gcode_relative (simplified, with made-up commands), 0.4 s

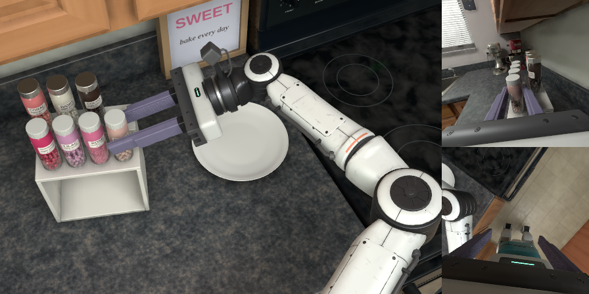R 300 55 361, 0 0 -100, 0 -100 0, 128. L 258 680 219, -76 60 -27, 62 79 0, 39. Camera -55 238 942, 45 33 -83, 60 -80 1

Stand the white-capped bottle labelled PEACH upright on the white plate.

T2 G91 G1 X1.1 Y-1.4 Z5.5 A0.0 B0.0 C0.0 S28.0
